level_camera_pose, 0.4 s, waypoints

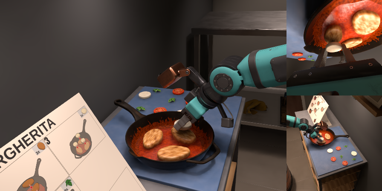R 83 445 705, -48 79 39, -62 0 -78, 46. Camera 518, -4 44 90, 100 8 0
R521611426452579539438500422046

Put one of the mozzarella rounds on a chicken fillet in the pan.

R521612426452579538438500421044
